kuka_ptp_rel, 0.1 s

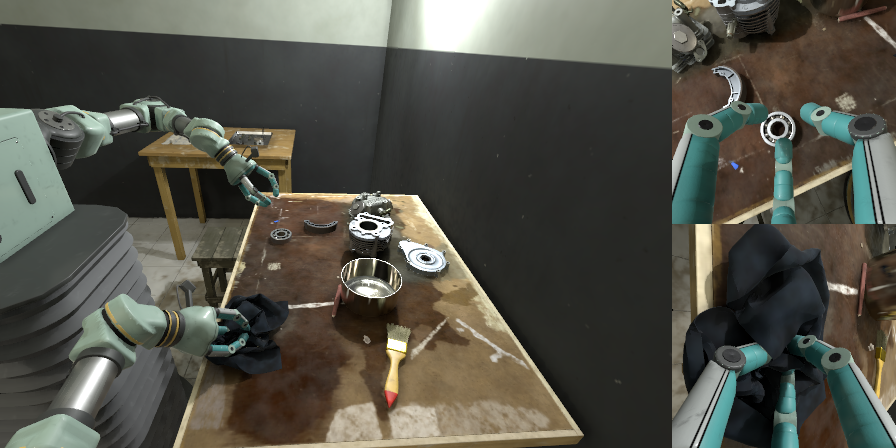R joints 62 37 -96 131 35 -74 148, 449 -17 18, 58 49 -66, 81 -45 38, 3, tips 0 -8 148, 7 6 149, -8 7 148. L joints 53 86 -58 132 -137 56 -47, 473 353 152, 69 -22 -69, -6 -97 25, 35, tips 0 26 147, 22 -13 147, -22 -13 147. Torso joints 274. Camera 593 -472 556, 9 86 -51, 100 -7 5

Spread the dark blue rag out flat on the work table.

R: PTP_REL {A1 0.69, A2 -0.87, A3 0.30, A4 -2.17, A5 0.82, A6 1.49, A7 -1.18}
R: GRIP(15.7)
R: SET_thumb({thumb_x 0.0, thumb_y -1.0, thumb_z 1.0})
R: SET_index({index_x 1.0, index_y 1.0, index_z 1.0})
R: SET_middle({middle_x -1.0, middle_y 1.0, middle_z 1.0})
L: PTP_REL {A1 -0.02, A2 0.01, A3 -0.01, A4 -0.05, A5 0.05, A6 -0.06, A7 -0.03}
L: GRIP(34.5)
